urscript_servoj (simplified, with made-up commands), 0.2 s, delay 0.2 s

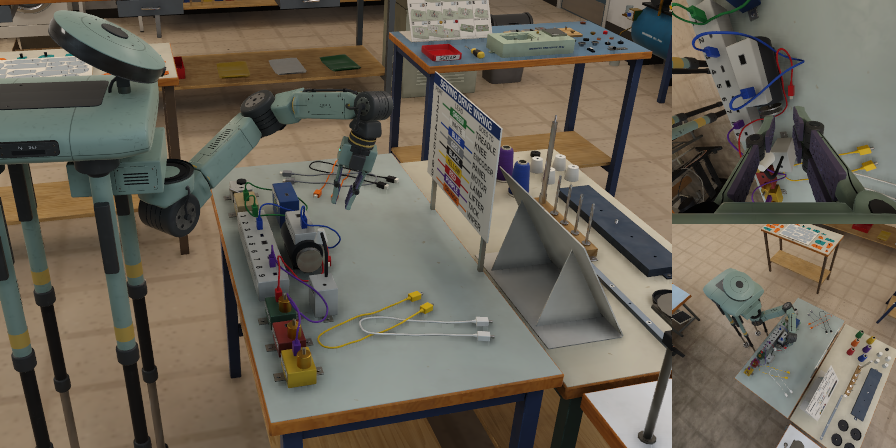R joints -48 114 73 93 -127 -115 42, 643 -24 200, -27 3 -96, 95 -13 -27, 23. Torso joints 582. Base. Camera 375 -1684 1060, 13 86 -49, 99 -14 1
servoj([-0.8326, 1.9823, 1.2787, 1.6158, -2.2245, -2.0098, 0.7312])
rq_move(206)
set_torso([0.582])
set_base([0.000, 0.000, 0.0000])

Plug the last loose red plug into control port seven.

servoj([-0.8541, 1.8852, 1.4042, 1.7056, -2.1910, -1.9280, 0.6776])
set_torso([0.583])
